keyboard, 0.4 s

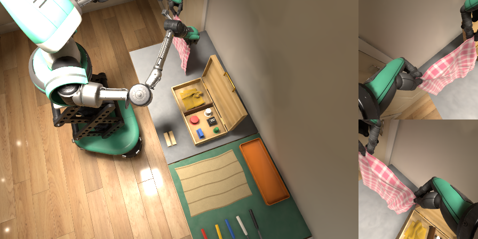R 53 957 820, -3 100 5, 85 0 52, 0, tips 16 45 124, 25 51 126, 7 51 127, -10 43 56, -22 42 51. L -13 956 1011, 2 99 -10, -98 1 -17, 0, tips 15 -45 124, 24 -50 126, 6 -48 126, -10 -43 56, -22 -42 50. Base. Camera 1230, 0 93 38, 100 0 0

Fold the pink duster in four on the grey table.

R> a37 f24 s16 L> a40 f35 s14
